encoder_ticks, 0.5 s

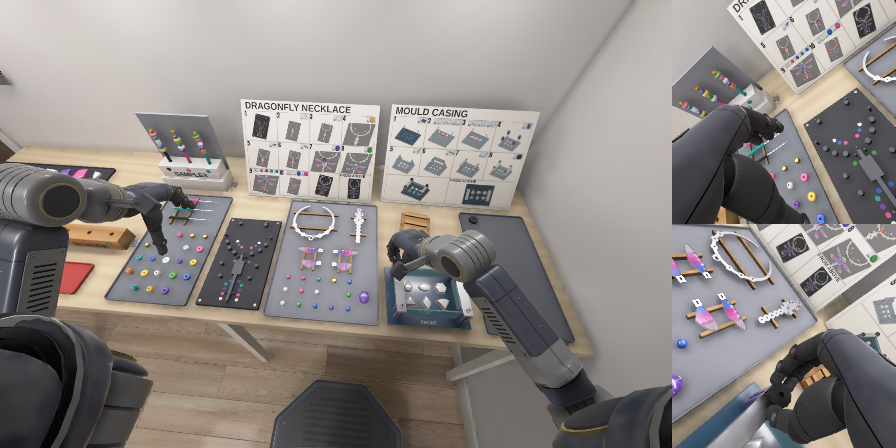R joints 65 34 -92 113 28 -71 14, 440 -121 85, 0 1 -100, 90 43 1, 18, tips 14 30 124, 24 63 125, 7 64 126, -10 43 56, -22 42 51. L joints 89 53 -62 119 58 -92 9, 404 369 230, 0 0 -100, -100 0 0, 96, tips 15 12 123, 21 -106 124, 4 -106 125, -13 -107 122, -28 -104 102. Torso joints 661. Base. Camera 107 7 664, 60 5 -80, 9 -100 0
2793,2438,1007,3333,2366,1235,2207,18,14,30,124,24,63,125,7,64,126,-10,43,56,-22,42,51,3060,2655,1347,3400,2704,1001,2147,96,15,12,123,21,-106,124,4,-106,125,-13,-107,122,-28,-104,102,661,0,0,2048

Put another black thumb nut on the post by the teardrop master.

2391,2332,1230,3273,1910,847,2863,3,16,42,121,23,57,124,6,55,123,-10,44,56,-21,41,51,3060,2655,1347,3400,2704,1001,2148,96,15,12,123,21,-106,124,4,-106,125,-13,-107,122,-28,-104,102,661,0,0,2048
